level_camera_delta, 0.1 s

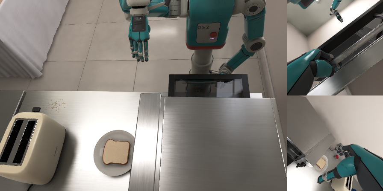R -62 447 407, 0 100 0, -10 0 -99, 63, tips 10 -8 81, 14 69 82, 3 70 83, -8 70 80, -19 69 68. L 213 922 551, -47 15 -87, 2 99 16, 0, tips 10 -31 80, 14 -30 81, 4 -31 81, -8 -29 81, -17 -32 73. Camera 1814, -13 86 49, 99 15 0

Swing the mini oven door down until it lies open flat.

R500500500500500500500 L501505500499500500500t504482489i498511494m499505497r500500500l499503499
